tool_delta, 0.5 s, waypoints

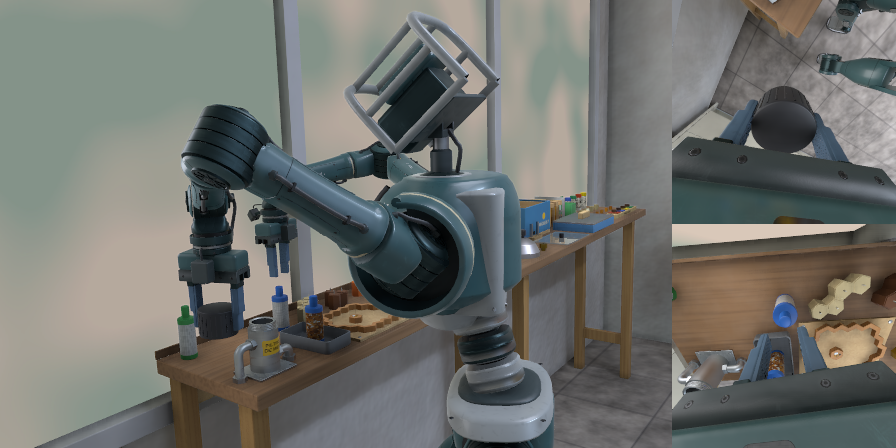R -156 352 1504, 1 100 -1, 52 1 86, 35. L -216 326 1038, 0 100 1, 94 0 -34, 65. Base. Camera 1379, -1 16 99, 100 5 0

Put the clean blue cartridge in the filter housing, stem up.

R509504515500501501500 L500500500500500500492 B500500500
